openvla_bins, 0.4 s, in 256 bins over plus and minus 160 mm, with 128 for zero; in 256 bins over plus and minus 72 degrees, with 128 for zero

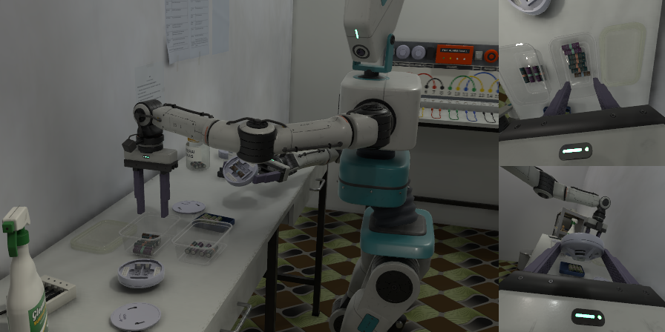R -23 18 1687, -58 9 -81, -78 -35 51, 102. L -251 115 1504, -1 96 30, -95 -11 30, 57. Base. Camera 648, 2 -95 -30

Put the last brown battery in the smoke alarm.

128 128 128 128 128 128 183 125 132 128 130 127 131 69 128 128 128
